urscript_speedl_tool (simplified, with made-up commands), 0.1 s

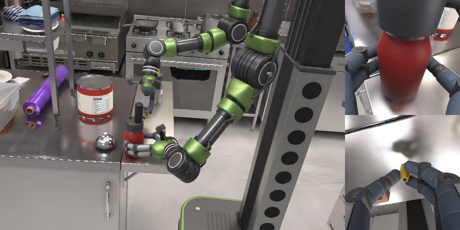R -48 589 1101, 0 100 0, 12 0 99, 3, tips 0 -10 145, 12 10 147, -12 10 146. L -74 596 895, -85 17 49, 50 0 87, 57, tips 0 38 145, 12 -36 146, -12 -36 146. Base. Camera 652, 4 48 88, 100 -9 0

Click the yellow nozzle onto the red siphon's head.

right: speedl(in_tool([0.028, -0.165, -0.159, 0.00, 0.00, 0.00]), a=5)
right: rq_move(255)
right: set_thumb([0.000, 0.000, 0.000])
right: set_index([0.000, 0.000, 0.000])
right: set_middle([0.000, 0.000, 0.000])
left: speedl(in_tool([0.000, 0.000, 0.000, 0.00, 0.00, 0.00]), a=5)
left: rq_move(170)
left: set_thumb([0.000, 0.000, 0.000])
left: set_index([0.000, 0.000, 0.000])
left: set_middle([0.000, 0.000, 0.000])
set_base([0.000, 0.000, 0.00])
